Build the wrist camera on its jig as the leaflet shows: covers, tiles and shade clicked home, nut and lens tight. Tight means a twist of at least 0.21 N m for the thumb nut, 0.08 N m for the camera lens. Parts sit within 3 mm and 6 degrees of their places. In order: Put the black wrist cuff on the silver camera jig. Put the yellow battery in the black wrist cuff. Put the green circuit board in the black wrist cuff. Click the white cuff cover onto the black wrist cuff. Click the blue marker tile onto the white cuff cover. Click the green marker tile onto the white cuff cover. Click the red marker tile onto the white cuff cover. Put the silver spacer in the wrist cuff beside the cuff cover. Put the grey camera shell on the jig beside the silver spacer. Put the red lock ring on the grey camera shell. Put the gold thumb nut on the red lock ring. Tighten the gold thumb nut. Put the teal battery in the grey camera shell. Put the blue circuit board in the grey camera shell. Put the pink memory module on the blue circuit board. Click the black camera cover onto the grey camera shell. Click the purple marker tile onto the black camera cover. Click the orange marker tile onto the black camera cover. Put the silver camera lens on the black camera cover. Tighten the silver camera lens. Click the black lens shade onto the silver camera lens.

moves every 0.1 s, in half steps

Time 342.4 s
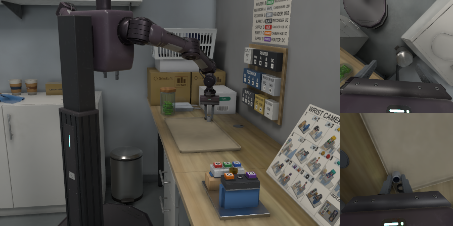C514 R557626732500600500401500512026e523523674 L404578802500600500426500568110e347475766

hold
R496498495
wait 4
R500498493
R498498491
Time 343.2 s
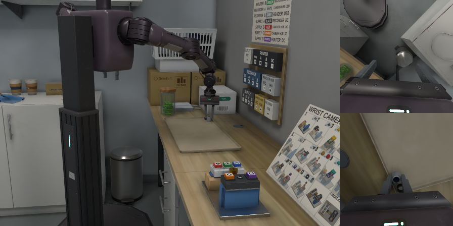C514 R557626732500600500401500512026e523522674 L404578802500600500426500568110e347475766

hold
hold
hold
R497474490
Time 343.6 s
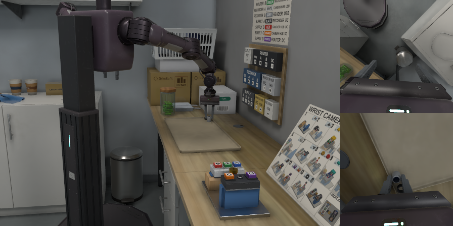C514 R556625731500600499401500512026e524522673 L404578802500600500426500568110e347475766

R498450477
R498440450501498502500
R495446422501492502500
R495460405500482500500e545464400
